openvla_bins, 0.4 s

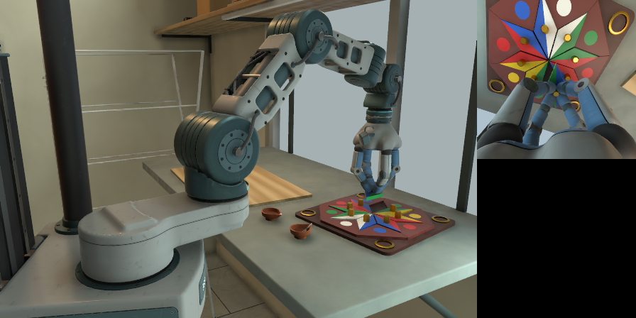R 339 65 973, 1 97 23, -15 -23 96, 9, tips 0 -15 157, 14 0 157, 0 14 158, -15 0 157. Base. Camera 368, -2 -97 -23

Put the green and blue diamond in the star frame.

136 143 127 129 118 125 0 128 128 128 128 128 128 128 128 128 128 128 128 128 128 128
